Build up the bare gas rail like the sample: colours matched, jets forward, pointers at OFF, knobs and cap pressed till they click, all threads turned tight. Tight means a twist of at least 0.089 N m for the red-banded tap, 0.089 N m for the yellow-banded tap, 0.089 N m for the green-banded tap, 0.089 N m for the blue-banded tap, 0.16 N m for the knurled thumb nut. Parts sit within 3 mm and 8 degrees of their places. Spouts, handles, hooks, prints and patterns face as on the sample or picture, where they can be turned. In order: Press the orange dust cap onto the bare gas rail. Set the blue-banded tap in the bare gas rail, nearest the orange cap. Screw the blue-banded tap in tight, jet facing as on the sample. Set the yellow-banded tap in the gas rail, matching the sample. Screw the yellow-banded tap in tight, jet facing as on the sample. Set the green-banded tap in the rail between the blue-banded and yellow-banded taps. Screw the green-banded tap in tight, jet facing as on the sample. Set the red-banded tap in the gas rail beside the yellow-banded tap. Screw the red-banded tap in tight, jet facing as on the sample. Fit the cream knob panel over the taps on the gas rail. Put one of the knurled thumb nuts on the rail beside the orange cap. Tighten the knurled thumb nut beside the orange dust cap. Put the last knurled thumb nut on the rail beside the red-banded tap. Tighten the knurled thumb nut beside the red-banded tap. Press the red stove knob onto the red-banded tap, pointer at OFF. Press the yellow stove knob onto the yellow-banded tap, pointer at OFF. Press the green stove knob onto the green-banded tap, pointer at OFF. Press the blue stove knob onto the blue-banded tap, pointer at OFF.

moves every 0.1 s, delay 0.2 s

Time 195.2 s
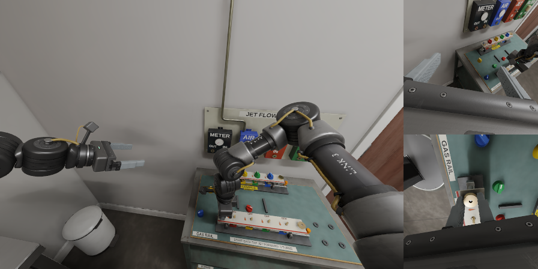C534 R519653325501600500502500600025e567549336 L438584344566549557566499425110e352581271

R500500500500560500500
R500500500500560500500
R500500500500559500500
R500500500500559500500e502504500
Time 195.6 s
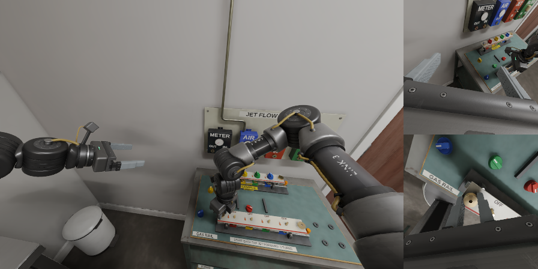C534 R519653325500600499582500557025e569551336 L438584344566549557566499425110e352581271

R500500500500559500500
R500500500500559500500
R500500500500559500500
R500500500500559500500e502504500
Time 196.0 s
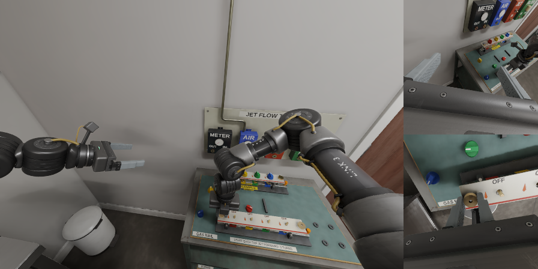C534 R519654324500600499597500477025e570554336 L438585344566549557566499425110e352581271

R500500500500559500500
R500500500500559500500
R500500500500559500500
R500500500500559500500e501505500 Le500501500
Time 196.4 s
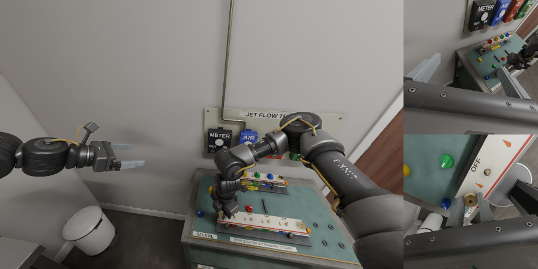C534 R519654324499600500557500418025e571556336 L438585344566549557566499425110e352581271

R501500500500560500500
R501500500500558500500
R501500500500550500500
R500500500500538500500e499501501
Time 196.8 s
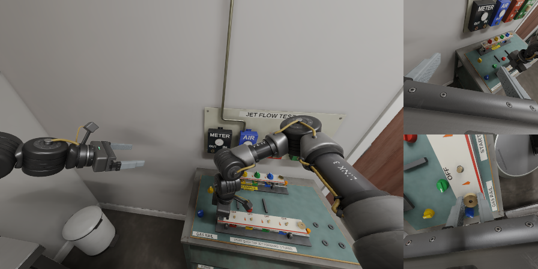C534 R519654325500600500468500405025e572559336 L438585344566549557566499425110e352581271

R500500500500522500500
hold
hold
hold
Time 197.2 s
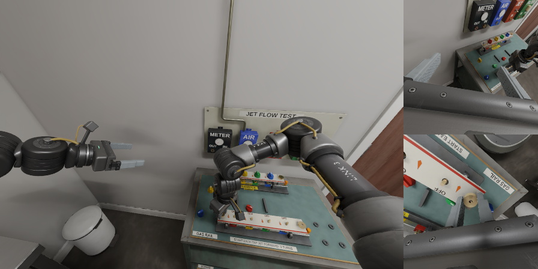C534 R519653325500600501423500436025e573559336 L438584344566549557566499425110e352580271

R500500500500500500510
hold
hold
hold
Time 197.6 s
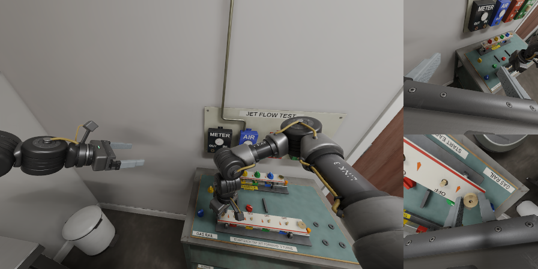C534 R519653325500600501422500437035e573559336 L438584344566549557566499425110e352580271

R501500499500493500500
R501500499500480500500
R500500500500465500500
R500500500500452500500
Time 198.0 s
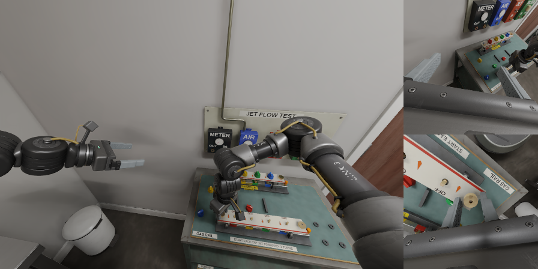C534 R519653324500600500427500432035e573559336 L438584344566549557566499425110e352580271

R500500500500444500500e497493500
R500499500500441500500
R500499500500441500500
R500500500500441500500
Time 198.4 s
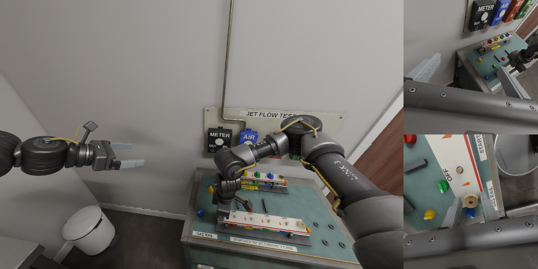C534 R519653324500600500486500401035e572558336 L438584344566549557566499425110e352580271

R500500500500441500500e496493500
R500500500500441500500
R500500500500441500500
R500500499500441500500
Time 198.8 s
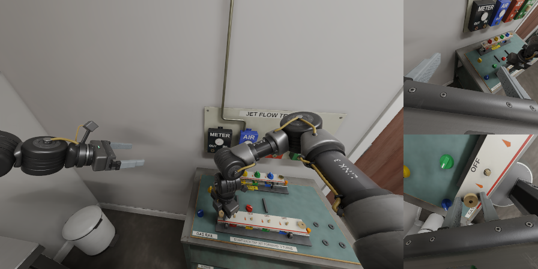C534 R519653325500600500556500417035e571556336 L438584344566549557566499425110e352580271

R500499500500441500500e495491500
R500499500500441500500
R500500500500441500500
R500500500500441500500
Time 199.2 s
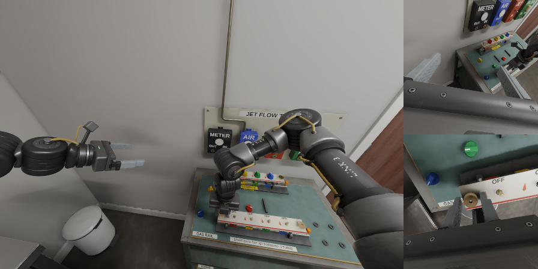C534 R519653325500600499600500496035e570554336 L438584344566549557566499425110e352581271

R500500500500441501500e496493499
R501500500500440501500
R501500499500441500500
R500499500500441500500
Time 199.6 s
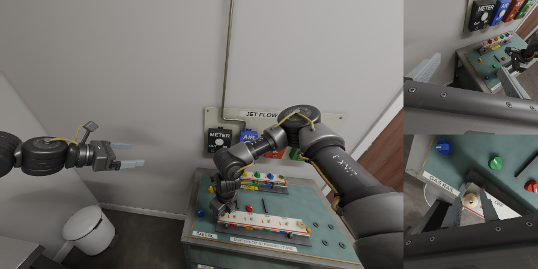C534 R519653325500600500577500564035e568551336 L438584344566549557566499425110e352581271

R500500500500441500500e495492500
R500500500500442500500
R500500500500441500500
R500500500500441500500
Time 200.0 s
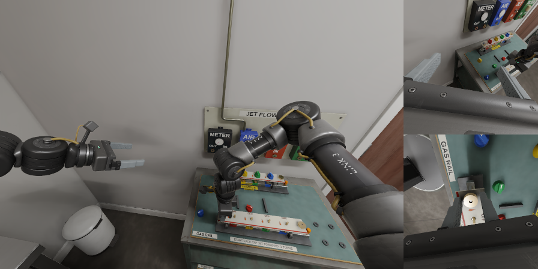C534 R519653325500600500493500600035e567548336 L438584344566549557566499425110e352581271

R500500500500440500500e495492499
R500500500500441500500
R500500500500446500500
R500499500500456500500
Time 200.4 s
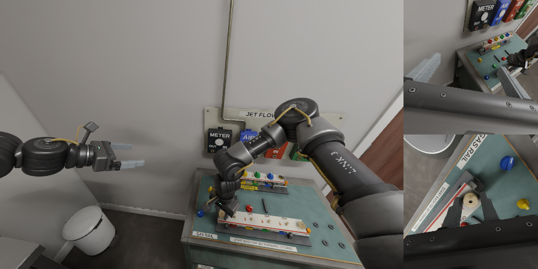C534 R519653325500600500428500570035e565546336 L438584344566549557566499425110e352581271

R500499500500470500500
R500500500500485500500
hold
hold
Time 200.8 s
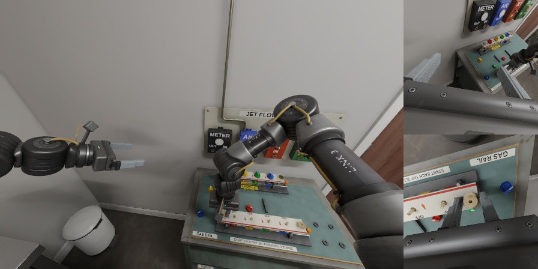C534 R519653325500600501401500514035e564544335 L438584344566549557566499425110e352581271

R501500499500501500485
hold
hold
hold
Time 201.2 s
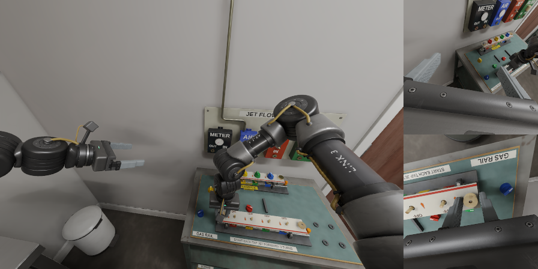C534 R519653324500600501401500511027e564544335 L438584344566549557566499425110e352581271

R500500500500507500500
R500500500500520500493e499499500
R500500500500535500500
R500500500500548500500
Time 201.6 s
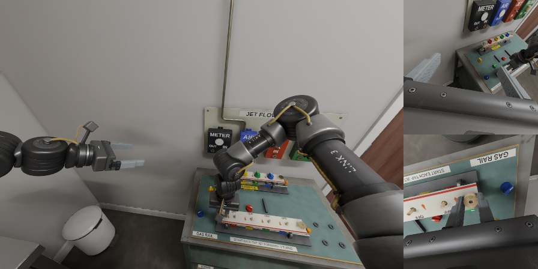C534 R519653324500600501402500518025e564544335 L438584344566549557566499425110e352581271

R500500500500556500504
R500500500500559500500
R500500500500559500500e505505501
R500500500500560500500
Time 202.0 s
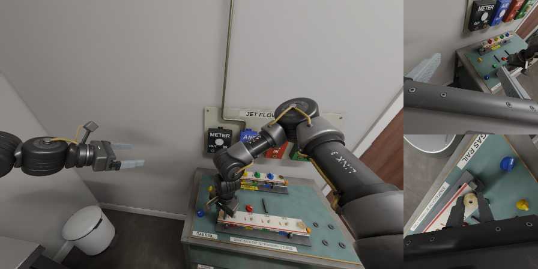C534 R519653324501600500435500576025e565546335 L438584344566549557566499425110e352581271

R500500500500560500500
R500500500500559500500e506505501
R500500500500559500500
R500500500500559500500
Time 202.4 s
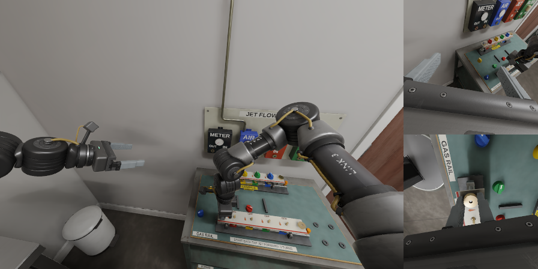C534 R519653324501600500513500599025e567549336 L438584344566549557566499425110e352581271

R500500500500559500500e504507500
R500500500500559500500
R500500500500559500500
R500500500500560500500e503505500
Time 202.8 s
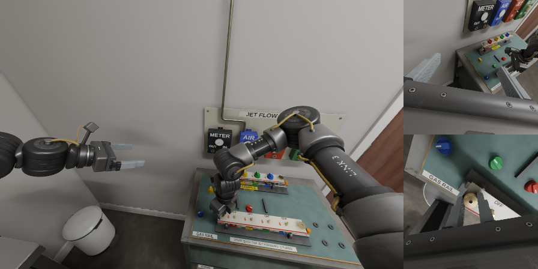C534 R519654325500600499582500557025e569551336 L438584344566549557566499425110e352581271

R500500500500559500500
R500500500500559500500
R500500500500559500500
R500500500500559500500e502503500
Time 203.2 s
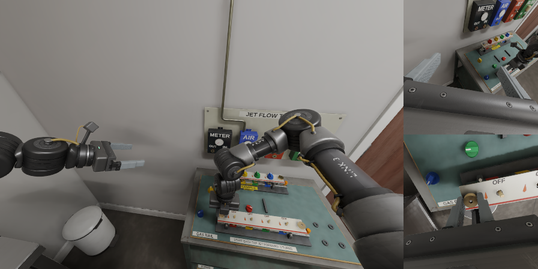C534 R519654325500600499597500478025e570554336 L438584344566549557566499425110e352581271

R500500500500560500500
R500500500500560500500
R500500500500560500500
R500500500500559500500
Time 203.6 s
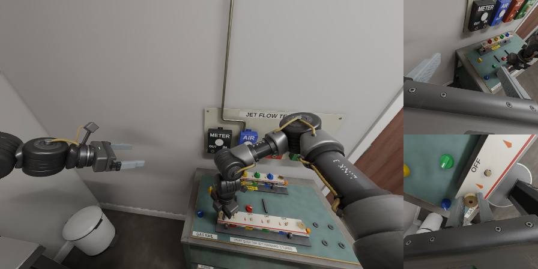C534 R519654325499600500548500413025e571556336 L438585344566549557566499425110e352581271

R500500500500559500500e500504500 Le500500501
R500500500500559500500
R500500500500554500500
R500500500500545500500
